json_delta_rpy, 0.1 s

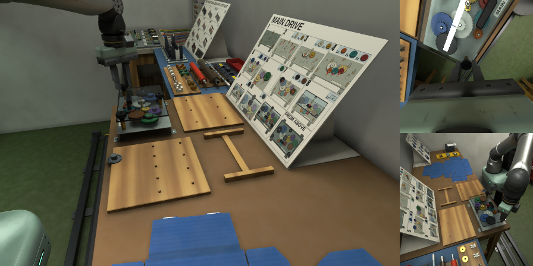R 298 588 83, -1 1 -100, -84 -55 0, 25. Base. Camera 365 -201 362, 19 83 -53, 97 -23 -2

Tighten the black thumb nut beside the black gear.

{"arm": {"position": {"x": 0.0, "y": 0.0, "z": -0.5}, "rotation": {"roll": 0.1, "pitch": -0.2, "yaw": -12.1}, "grip": 0.19}}
